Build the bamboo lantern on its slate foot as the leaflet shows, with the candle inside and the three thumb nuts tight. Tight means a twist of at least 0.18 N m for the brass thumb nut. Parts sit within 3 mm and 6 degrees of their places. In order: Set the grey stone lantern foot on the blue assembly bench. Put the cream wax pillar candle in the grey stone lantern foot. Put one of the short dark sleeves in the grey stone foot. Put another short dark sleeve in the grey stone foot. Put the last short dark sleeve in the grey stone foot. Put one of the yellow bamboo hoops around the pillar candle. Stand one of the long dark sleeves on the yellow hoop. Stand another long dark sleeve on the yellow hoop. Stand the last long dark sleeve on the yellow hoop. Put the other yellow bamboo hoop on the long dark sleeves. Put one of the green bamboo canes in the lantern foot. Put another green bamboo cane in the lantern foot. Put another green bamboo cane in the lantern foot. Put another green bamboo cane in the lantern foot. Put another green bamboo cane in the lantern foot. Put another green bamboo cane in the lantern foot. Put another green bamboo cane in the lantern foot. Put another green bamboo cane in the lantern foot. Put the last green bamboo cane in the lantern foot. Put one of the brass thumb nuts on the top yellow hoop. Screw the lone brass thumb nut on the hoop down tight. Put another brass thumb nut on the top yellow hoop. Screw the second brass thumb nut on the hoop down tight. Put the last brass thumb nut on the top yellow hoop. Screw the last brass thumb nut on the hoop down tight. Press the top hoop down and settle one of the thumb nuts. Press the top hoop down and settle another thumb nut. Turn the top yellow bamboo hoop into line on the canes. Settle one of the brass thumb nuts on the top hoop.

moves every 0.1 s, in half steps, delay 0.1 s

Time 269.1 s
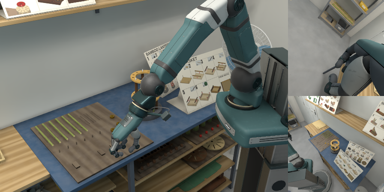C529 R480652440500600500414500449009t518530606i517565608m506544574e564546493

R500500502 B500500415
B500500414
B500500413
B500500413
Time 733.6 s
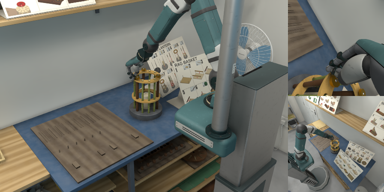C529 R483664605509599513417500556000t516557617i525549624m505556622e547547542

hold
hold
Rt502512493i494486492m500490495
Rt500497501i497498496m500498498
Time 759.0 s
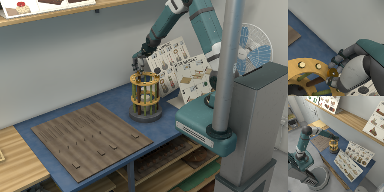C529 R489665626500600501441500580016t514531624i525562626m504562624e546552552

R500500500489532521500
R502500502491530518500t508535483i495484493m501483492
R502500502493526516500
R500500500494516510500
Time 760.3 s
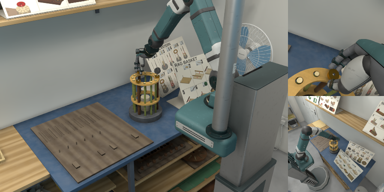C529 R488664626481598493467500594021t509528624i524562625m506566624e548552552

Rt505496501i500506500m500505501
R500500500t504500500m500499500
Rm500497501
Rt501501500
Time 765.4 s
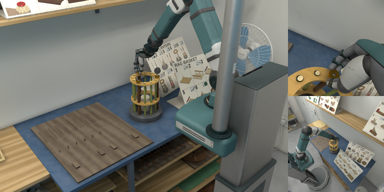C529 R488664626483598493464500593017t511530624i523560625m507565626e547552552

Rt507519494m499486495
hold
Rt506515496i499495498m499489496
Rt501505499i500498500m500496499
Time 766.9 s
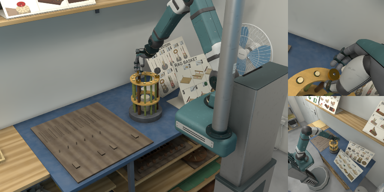C529 R488664626480598493467500594032t514523624i524570625m506571625e548552552

R500470500t501500500
R500464500
R500468500
R500480500
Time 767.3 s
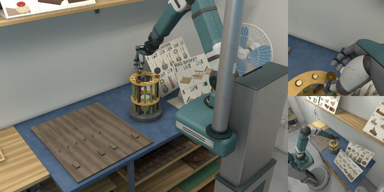C529 R488659626480598493467500594032t515523624i524570625m506570625e549550549

hold
hold
hold
Rt500499501i500502501m500499500
Rt500492502i499511502m499492496
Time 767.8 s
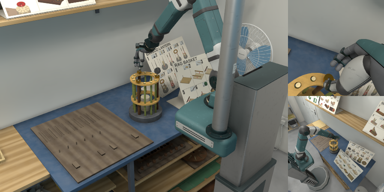C529 R488657626480598493467500594032t515523624i524570625m506570625e550549548

Rt500479502i496522502m499481479
Rt500471499i494527499m499475460
Rt500473497i493523497m500483458
Ri496514497m501494472
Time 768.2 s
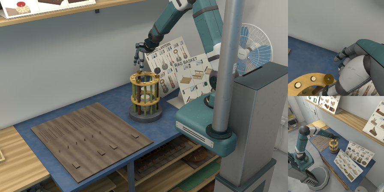C529 R488657626480598493467500594055t515500626i519595627m505546595e550549548

Ri497507498m501498490
Rm501500495
hold
hold
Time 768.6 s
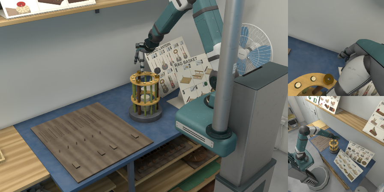C529 R488657626480598493467500594071t515489623i515606624m506544576e550549548

R500500500500504504500t500505501i500495501
R502502500500508508500t500511502i500490502
R504504502499514512500t500516501i500485501
R506506502499516514500t500513500i500486500
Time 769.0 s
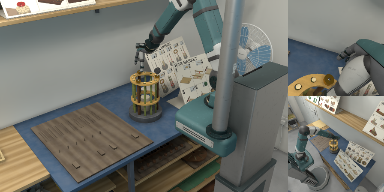C529 R488657626476597494470499596060t515495624i515598625m506544574e550549548

R506506502499518516500t500510500i500488500
R506504502501516516500t500512500i500488500
R504504502501512512500t500514500i500487500
R504502500500508508500t500512500i500488500
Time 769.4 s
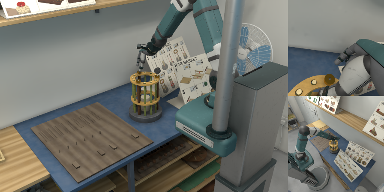C529 R489658626465594497482497598037t515511625i515581625m506544574e551549548

R502502500t500509500i500495500
R502500500500502502500t500502500i500496500
Rt500502500
Ri500497500
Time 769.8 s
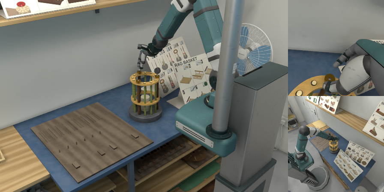C529 R489658626462593498485496599023t515521625i515573625m507544574e551549548

Rt501509498i501491498m500500498
Rt500505499i500496499m500499500
R500502500t500501500i499501500m500500501
R500512502t500497501i499505501
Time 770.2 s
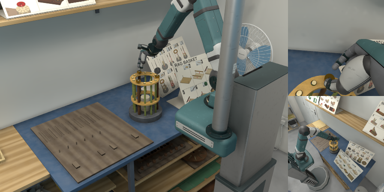C529 R489658626462593498485496599013t515526623i516566624m507543573e551549548

R500522502
R500522502
R500518500t500499500
R500514500
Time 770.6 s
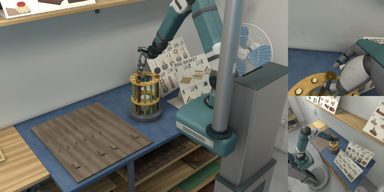C529 R489662627462593498485496599019t515524624i515571625m507544574e550550550

R500512500
R500508500
hold
hold
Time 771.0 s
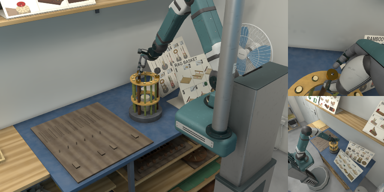C529 R489664627462593498485496599019t515523624i515571625m507544574e549551552

Rt500505500i500496500
hold
Rt500505500i500496500
Rt500504500i500496500
Rt500499500i500496500
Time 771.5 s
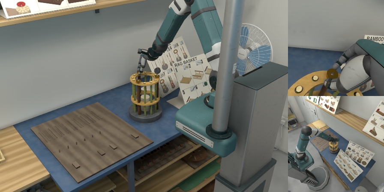C529 R489664626462593498485496599014t515527624i515567625m507544574e549551552

Ri500496500
Rt500504499i500497499
Rt500510498i501493498m500500497
Rt500509498i501494498
Rm500500497
Ri501493498m500500497
Rt500508498m500500497
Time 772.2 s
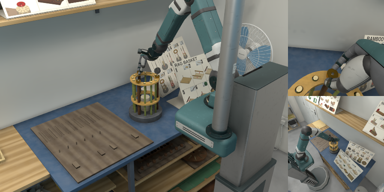C529 R489664626462593498485496599011t515528624i515565625m507544571e549551552

Rm500500497
Rt501511497i502490497m500500497
Rt502518495i503484495m500500497
Rt502523492i503479492m500500497
Rm500500497
Rt501517495i502485495m500500497
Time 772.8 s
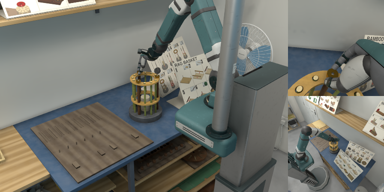C529 R489664626462593498485496599010t516529624i516564625m507544566e549551552

R504500500498508508500t501520493i503481493
R506500498499516516500t502524492i504477492m500501498
R506502498499518520500t503528489i505474489
R506502498499518520500t504531488i506470487
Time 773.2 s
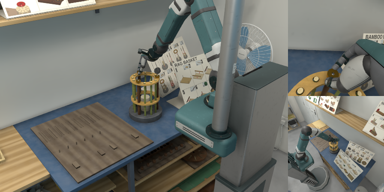C529 R489664626457590499491496600009t515530624i515564625m507544563e549551552

R506502498499516520500t505534485i507467484
R506502498501516520500
R506502498501514520500t505532486i506468485
R504502498501514522500t505533485i506467484
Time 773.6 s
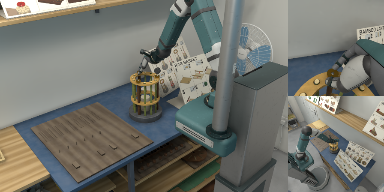C529 R489664626444583505503496600009t514531624i515564625m507545562e549552552

R506502498501514522500t506534484i507465482
R504502500503512520500t506528489i505470487
R504504500503510520500t506522492i503475490
R504504500503510520500t506516495i503481493
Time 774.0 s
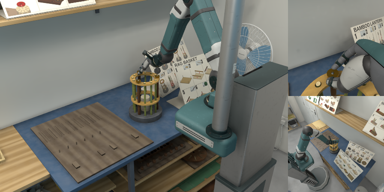C529 R489664626433573512513497599008t512531623i515564625m507545562e548553554

R504504500t507520493i504477491
R502504500502502504500t508524491i505474489
R502502502t508527490i505470487
Rt508530488i505466484
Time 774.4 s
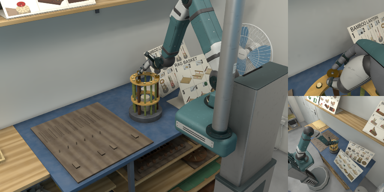C529 R490664626427567515518497598009t512532623i517566626m507545562e547554555

R498500500500500500500t508533485i503463480
Ri505463481
Ri506464482
hold
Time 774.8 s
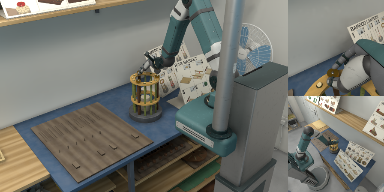C529 R489664625427567515518498598008t512532623i515566625m507545562e547554555

Rt509528488i505469486
Rt504512497i502486496
Rt500499500i499500500
Rt500497500i499502500
Rt500494500i500504500
Rt501491500i500504499m500499504
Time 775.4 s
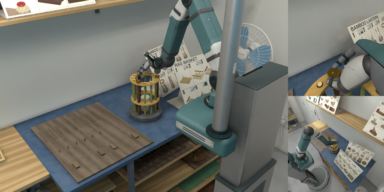C529 R489664625427567515518497598010t512531623i515569626m507545562e547554555

Rt502492501i500504499m500498507
Rt502495501i499500500m499499508
Rt502499501m499499507
Rm500500505
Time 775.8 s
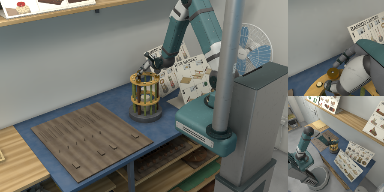C529 R489665625427567515518497598020t514523624i515573625m507543569e547554555

Rm500500502
Rm500501502
hold
hold
R500498502500498496500
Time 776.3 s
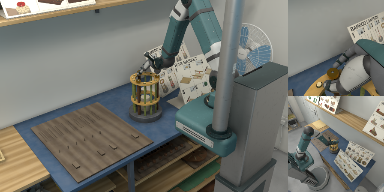C529 R489665625427567515518497598019t515523624i515571626m506544574e547554555

R500498504498496490500
R498496504495492482500
R498496504493488476500
R496494502493484472500
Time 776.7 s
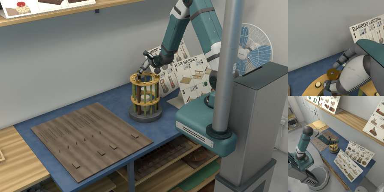C529 R489665626434574511514498599019t515523624i515571626m506544574e548553554

R496494502494480468500
R496496502496478468500
R496496504499476470500
R494496502501474472500
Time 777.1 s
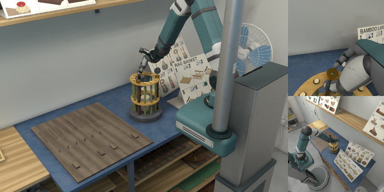C529 R489664626451587500499500600019t515523624i515571626m506544574e549551552

R494498502503474472500
R496498500505472474500
R496498500505472476500
R496498500505472476500
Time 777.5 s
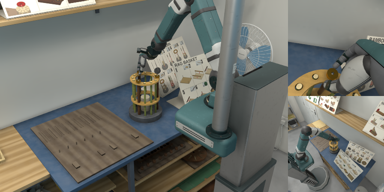C529 R489664626470595494478499598019t515523624i515571626m506544574e549551552

R494500500507470478500
R494498500509470478500
R496500500509470480500
R496500498509472482500
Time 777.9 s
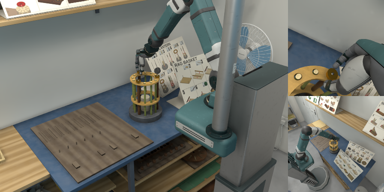C529 R489664626488599495458499591019t515523624i515571626m506544574e548552552

R496500498509474484500
R496500498505482488500
R498500498504488492500
hold
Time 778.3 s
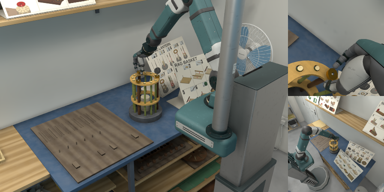C529 R488664626499600499443500582019t515523624i515571626m506544574e547552552

R500500500
R500500500500500500500
hold
Rt500503500i500495500
Rt500505500i500494500
Ri500494500
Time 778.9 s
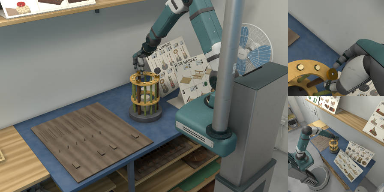C529 R489664626500600500442500581017t515524624i515569626m506544574e547552552

Rt500504500i500493500
Rt500504500i500498500
Rt500501500i500496499
Rt501507498i502490497m500500499
Rt501513496i502484495m500500497
Rt501515495i503483494
Rt501516496i503483495m500500497
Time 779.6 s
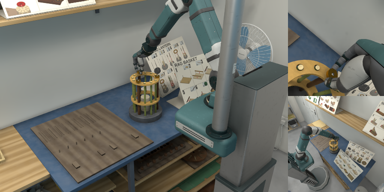C529 R488664626500600500442500581010t515529624i515564626m506544572e547552552

Rt501515496m500500497
Rt501513496i502485495m500500497
Rt500509498i500489497m500500497
Rt500506499i500492498m500500497
Rt500508498i501490497m500500497
